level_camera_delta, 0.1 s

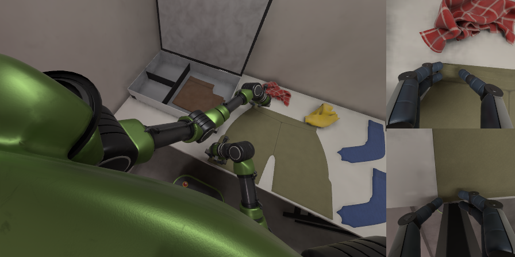R 115 750 188, 0 100 0, 90 0 -44, 29, tips 0 -24 146, 12 22 146, -12 22 146. L 406 751 529, 27 88 39, 90 -8 -43, 29, tips 0 24 146, 12 -22 146, -12 -22 146. Base. Head 26 64. Camera 797, 0 90 43, 100 0 0

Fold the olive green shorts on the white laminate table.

R500500500500500500501t500500500i500500500m500500500 L501501500500500500501t500500500i500500500m500500500
